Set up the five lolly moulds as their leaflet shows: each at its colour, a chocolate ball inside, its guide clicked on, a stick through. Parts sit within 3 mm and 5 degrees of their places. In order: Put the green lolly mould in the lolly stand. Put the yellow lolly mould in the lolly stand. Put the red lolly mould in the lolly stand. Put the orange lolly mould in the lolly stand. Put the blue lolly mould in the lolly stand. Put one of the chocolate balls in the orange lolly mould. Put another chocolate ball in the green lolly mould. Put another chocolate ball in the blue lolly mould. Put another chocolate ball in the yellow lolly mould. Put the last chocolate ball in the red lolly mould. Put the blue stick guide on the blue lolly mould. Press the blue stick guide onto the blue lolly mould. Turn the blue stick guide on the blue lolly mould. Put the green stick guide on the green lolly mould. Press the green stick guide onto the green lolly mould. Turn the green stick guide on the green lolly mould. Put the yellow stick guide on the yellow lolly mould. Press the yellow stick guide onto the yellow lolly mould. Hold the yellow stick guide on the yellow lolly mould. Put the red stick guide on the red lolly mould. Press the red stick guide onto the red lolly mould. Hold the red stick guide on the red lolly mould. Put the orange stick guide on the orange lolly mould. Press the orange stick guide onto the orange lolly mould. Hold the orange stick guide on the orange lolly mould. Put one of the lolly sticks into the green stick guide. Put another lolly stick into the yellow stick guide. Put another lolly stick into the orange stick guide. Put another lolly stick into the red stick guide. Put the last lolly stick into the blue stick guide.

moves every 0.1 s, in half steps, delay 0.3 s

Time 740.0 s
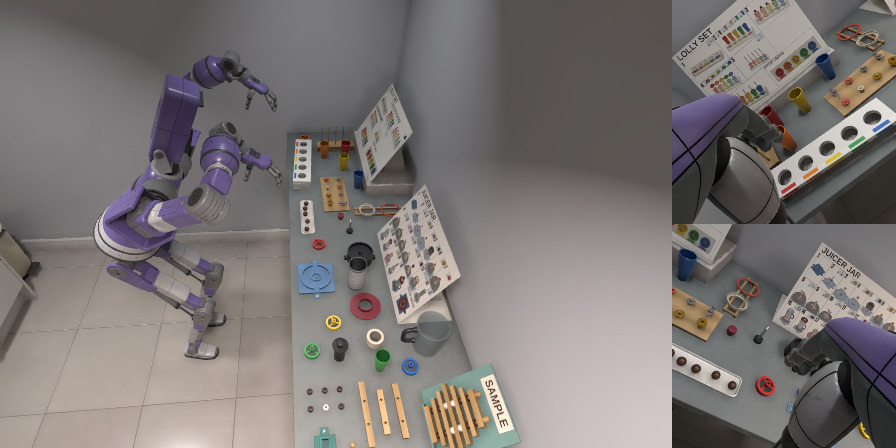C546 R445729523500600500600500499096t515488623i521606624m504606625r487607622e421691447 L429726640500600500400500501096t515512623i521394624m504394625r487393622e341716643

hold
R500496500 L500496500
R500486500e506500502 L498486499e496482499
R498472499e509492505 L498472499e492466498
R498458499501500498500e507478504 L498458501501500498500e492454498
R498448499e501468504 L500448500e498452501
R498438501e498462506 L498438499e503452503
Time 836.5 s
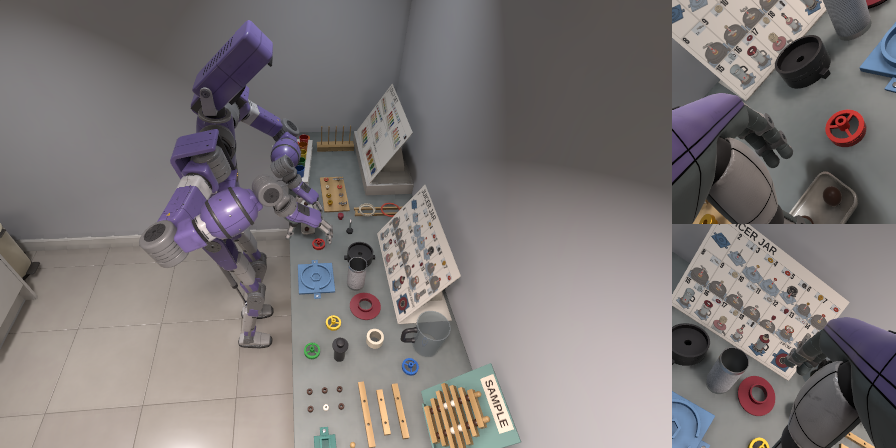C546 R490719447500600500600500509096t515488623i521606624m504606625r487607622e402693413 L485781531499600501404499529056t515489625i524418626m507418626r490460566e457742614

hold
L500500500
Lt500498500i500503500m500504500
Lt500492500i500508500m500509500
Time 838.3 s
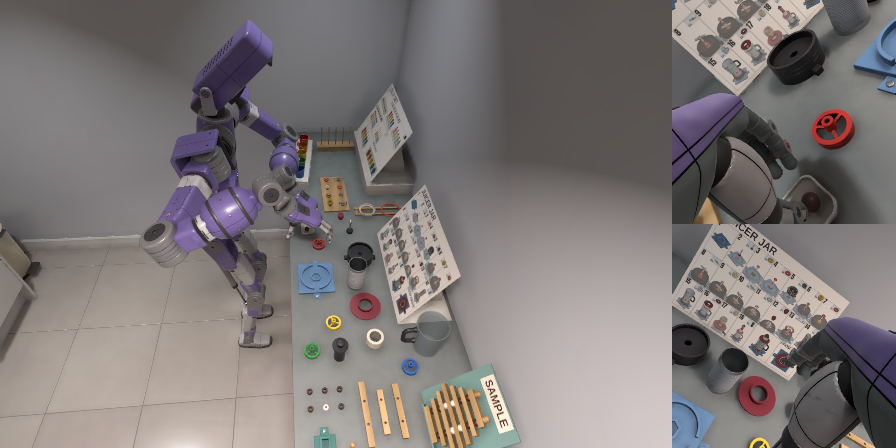C546 R490719447500600500600500509096t515488623i521606624m504606625r487607622e402693413 L485787528500600500403500526029t515475625i524432626m506431625r490460566e456744610

L500522500
L500510500
hold
hold
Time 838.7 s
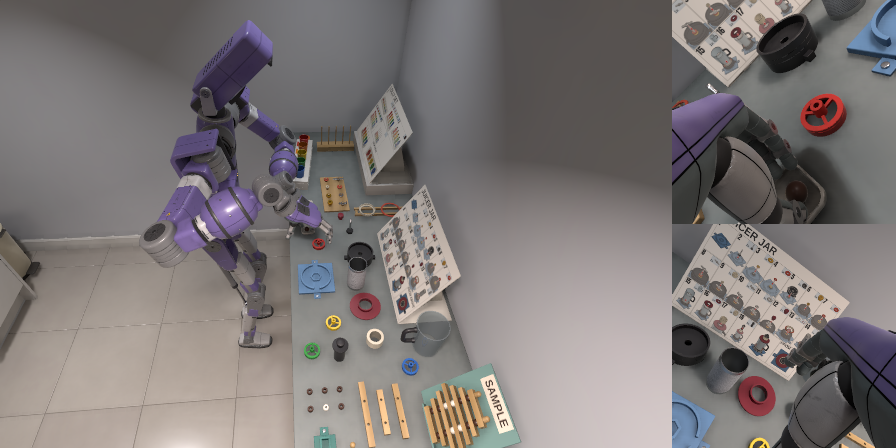C546 R490719447500600500600500509096t515488623i521606624m504606625r487607622e402693413 L485794528500600500403500526029t515475625i524432626m506431625r490460566e453747610

Lt500496500i500503500m500502500
Lt500493500i500506500m500505500
Li500506500m500505500
Lt500494500i500506500m500505500
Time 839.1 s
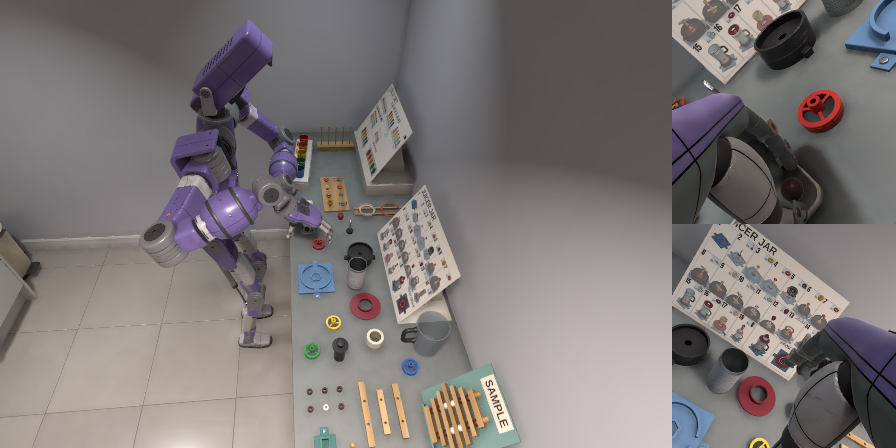C546 R490719447500600500600500509096t515488623i521606624m504606625r487607622e402693413 L485796528500600500403500526029t515475625i524432626m506431625r490460566e453747610

Lt500494500i500506500m500505500
Lt500494500i500506500m500505500
Lt500499499i499501499m500505499
Lt500494498i499503499m500502499
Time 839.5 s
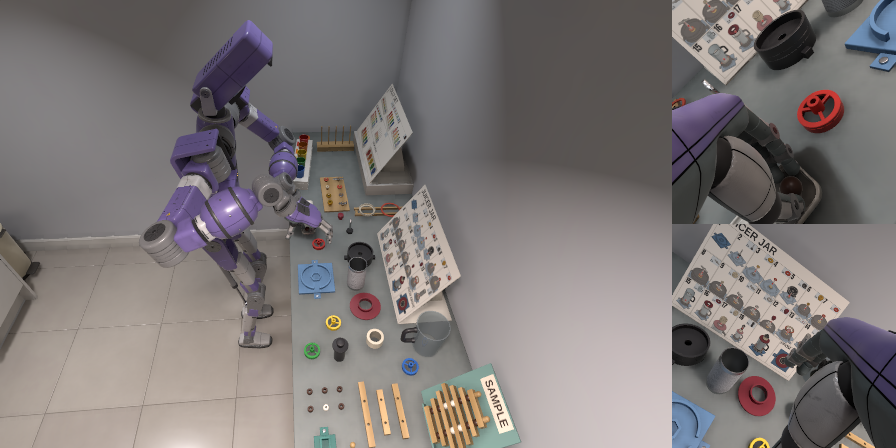C546 R490719447500600500600500509096t515488623i521606624m504606625r487607622e402693413 L484796528500600500403500526016t515469625i524438626m506437625r490460566e453747610

Lt501491497i499504498r500500497
L500494500t500492498i500503499m500500499
L500488500m500502499r500500497
L500478500t501494499r500499498
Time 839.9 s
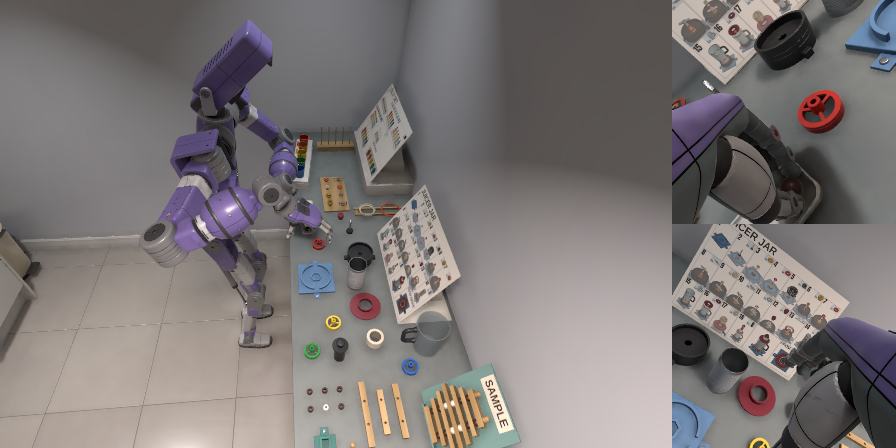C546 R490719447500600500600500509096t515488623i521606624m504606625r487607622e402693413 L485796528500600500403500526012t515468625i524441626m506440626r490460566e453747610

L500474500i499504499r500499498e512490499
L500480500
hold
L500498500
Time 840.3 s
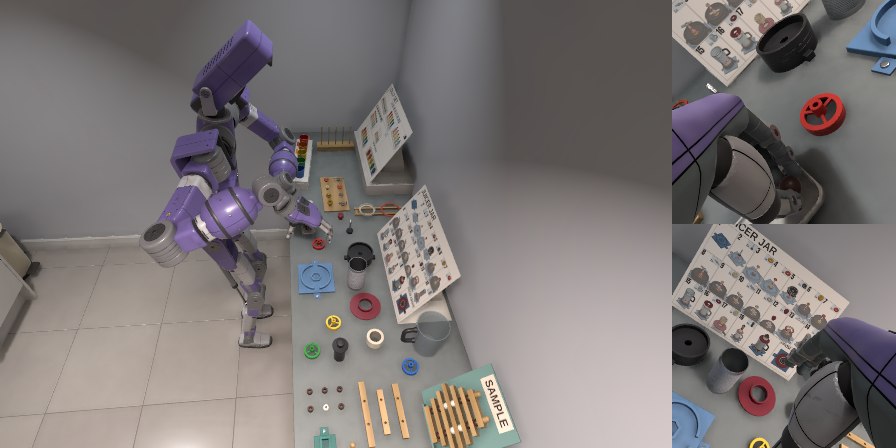C546 R490719447500600500600500509096t515488623i521606624m504606625r487607622e402693413 L484793528500600500403500526011t515466625i524441626m506439626r490460562e453747610

hold
L502496500r500499499
L501480512t501493498
L501458528
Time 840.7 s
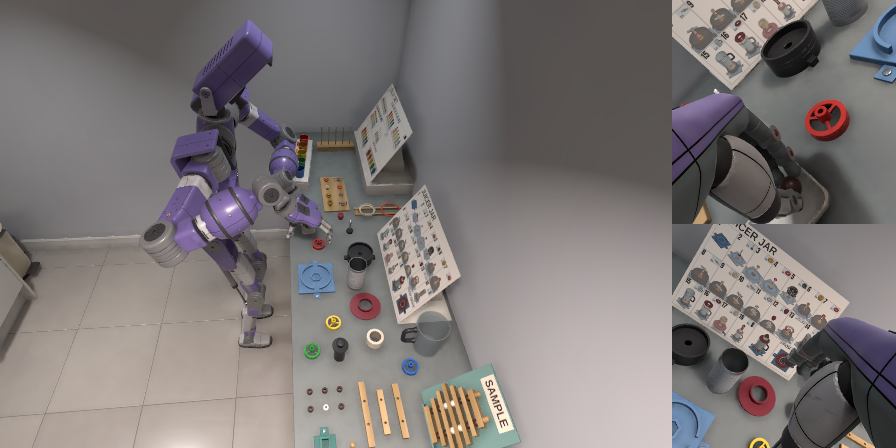C546 R490719447500600500600500509096t515488623i521606624m504606625r487607622e402693413 L484791528500600500403500525011t515466625i524441626m506439625r490459561e455745610

L502450561
L505458587500502502500m500503499e485458585
L505470607r500500499e471448606
L505478611500502500500e457444608
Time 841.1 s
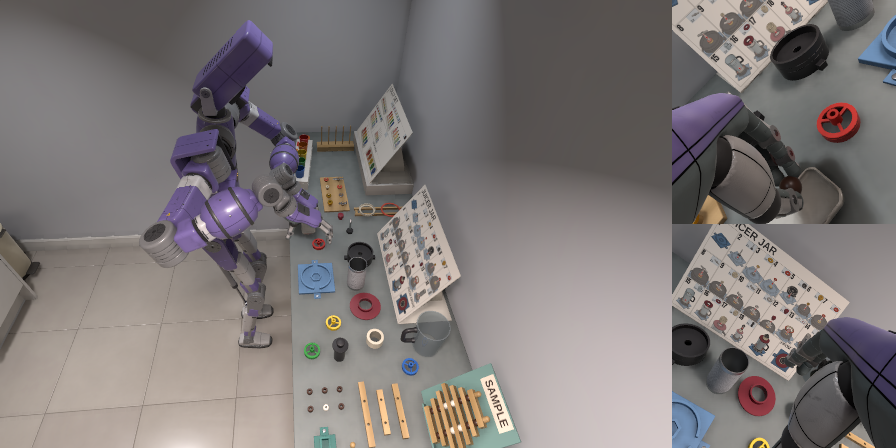C546 R490719447500600500600500509096t515488623i521606624m504606625r487607622e402693413 L485785532501600500403501526011t515466625i524441626m506439625r490458560e455744613

L504486615e443440605
L504486615500502500500
L504488617500504500500
L503490613
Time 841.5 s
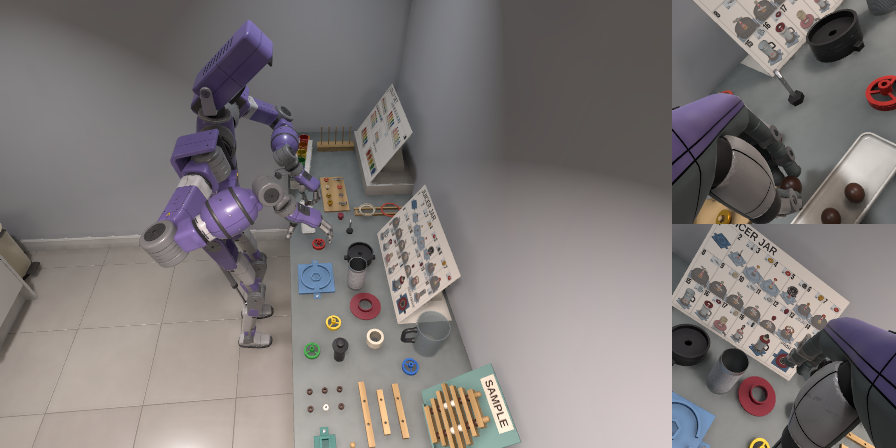C546 R490719447500600500600500509096t515488623i521606624m504606625r487607622e402693413 L486779553500600500404500527011t515466625i524441626m506439626r490458559e450734632

L505488613
L503484613502502500500
L501480613
L497478612500502500500
